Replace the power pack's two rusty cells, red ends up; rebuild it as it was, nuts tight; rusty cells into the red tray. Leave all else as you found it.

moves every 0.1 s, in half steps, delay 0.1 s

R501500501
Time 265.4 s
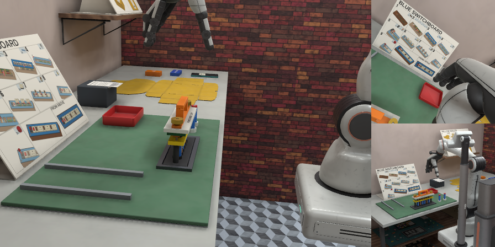C518 R498530498501600500402501522136t521485675i530648677m506649678r482650673l460647646e630483469

B497505504
B490515512
B482527522
R504496493 B477533527
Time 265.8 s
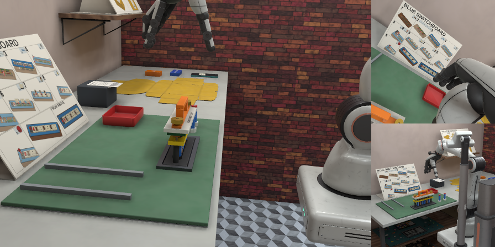C518 R500530487501600499402501518136t521485675i530648677m506649678r482650673l460647646e632483462

B480530524
B487520516
hold
hold
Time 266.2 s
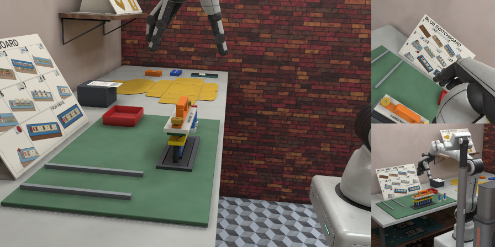C518 R504529469500600501401500514136t521484675i530648677m506649678r482650673l460647646e637483452

hold
hold
hold
hold
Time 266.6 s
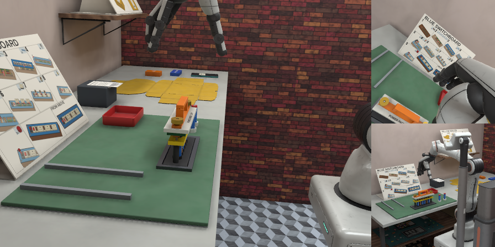C518 R503530470501600500401501514136t521484675i530648677m506649678r482650673l460647646e637483453

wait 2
Ri501500500r500491501l500499501
Ri502500500m502500500r500454496l502475509
Ri503500500m503500500r502415462l507431500
Rr503426433l510413463
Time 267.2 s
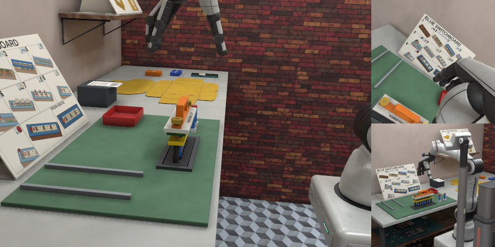C518 R503530470501600500401501514136t521485675i531648677m507649678r482615672l461629653e637483453

Rr503461434l506442435
Rr501492466l502483446
Ri501500500r501499491l501500476
Rr500500497l501500492
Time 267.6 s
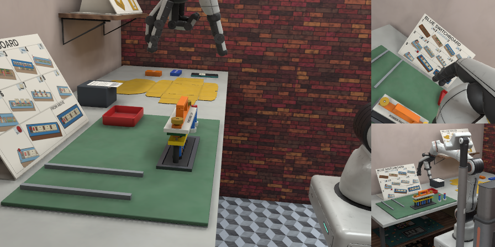C518 R503530470501600500401501514136t521484675i533648677m509649678r485556600l469556591e637483453

R500494506t500505501i500492501m500495500r500501494l501500495
R503484517500498500500t500510501i500487501m500489500
R504472530500494500500t500512501i500487500m500488500
R504458544500488500500t500513500i500489500m500488500
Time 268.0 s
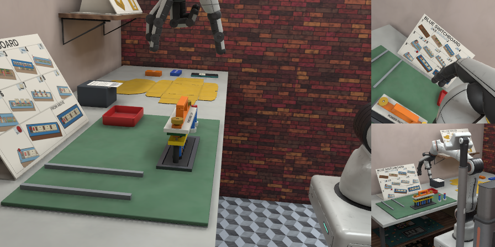C518 R504527472501600500401501512125t522492676i533637678m509641678r486557595l470556584e636483452

R506452554500486500500t500512500i500488500m500488500
R507452555499486501500t500512500i500488500m500488500
R506456548500488500500t500513500i500488500m500488500
R503468534500494500500t500512500i500488500m500488500
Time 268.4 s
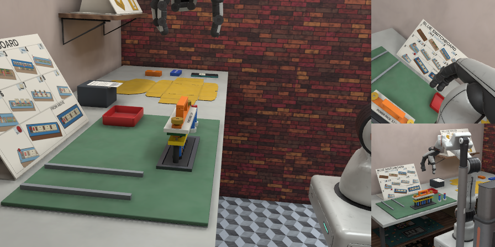C518 R505517483500600500400500502094t522508677i533622678m508625678r486557595l470556584e630482452

R503482520500498500500t500511500i500488500m500488500
Rt500510500i500488500m500488500
Rt500510500i500488500m501488500
Rt500509500i500488500m501488500
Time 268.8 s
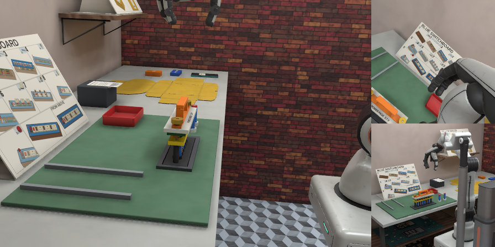C518 R505514487500600500400500500064t522522677i533606678m508610678r486557595l470556584e628482452

Rt500509500i500495500m500488500
Rt500510500i500495500m500495500
Rt500504500i500499500
R501504501t500506499i500493499m500495499r500500498l500500499e499506501
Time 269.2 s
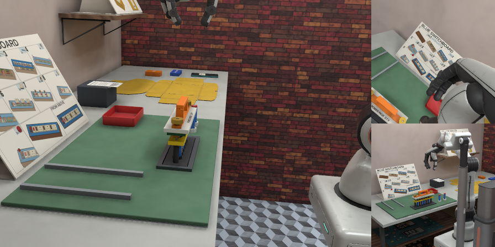C518 R505514487500600500400500500042t522534677i533597678m509598678r486557595l470556584e628482452

R501516501t499500500i500499500m500498500r500500499l500500501e499518501
R500530500t500502500i500499500m500499500l500500501e499532501
R500542500t501514497i499495499m500495498r500500497l500500498e500540500
R500550500t500501500i500501500m500499500r500500501l501500500e501542499
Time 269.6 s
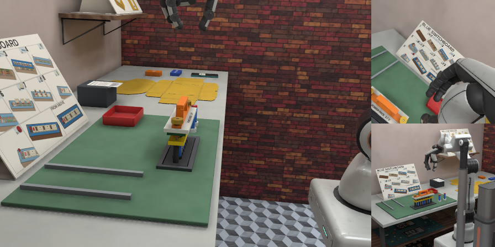C518 R505519487500600500400500500037t521536676i533594678m509596678r486557593l470556585e628488452

R501548501t500498501m500501501r500500501e501542499
R503546500e501542499
R503542500e500542500
R501538499e499542501
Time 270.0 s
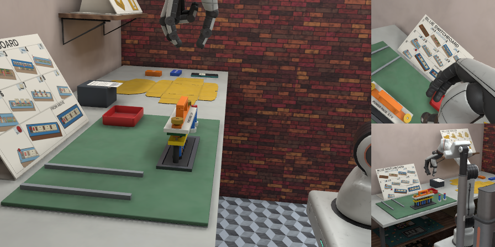C518 R505530487500600500400500500036t522538677i533595678m509595678r486557594l470556585e629497452

R500540500e499542501
R500542500e499542501
R501542501e500542500
R503540500e500542500
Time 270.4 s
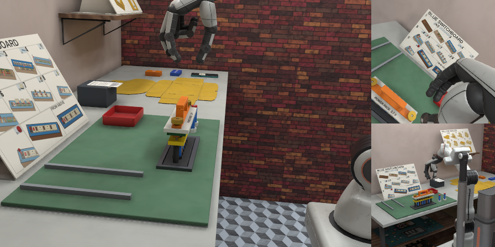C518 R505540487500600500400500500036t522537677i533595678m509595678r486557594l470556585e628507452

R501540499e500540500
R500538500e499540501
R501532501e496540501
R501522501e494536503
